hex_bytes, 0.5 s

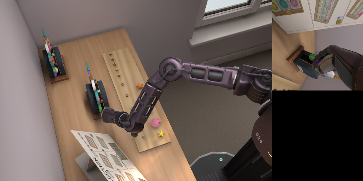R -119 1081 584, -12 54 84, -98 8 -19, 5, tips 12 30 105, 20 48 106, 5 46 105, -9 36 47, -19 35 43. Base. Camera 1215, 0 84 54, 100 0 0

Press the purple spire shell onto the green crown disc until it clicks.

8C595F7796734C85CEFFF800800800800800800800800800800800800800800800800800800
